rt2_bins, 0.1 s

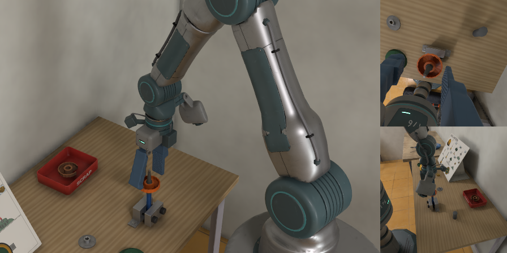R 463 -14 144, 0 0 -100, 15 -99 0, 72. Base. Camera -382 804 1168, 54 -59 -60, -71 -70 5

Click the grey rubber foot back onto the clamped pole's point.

0 132 127 139 130 124 132 63 128 128 128
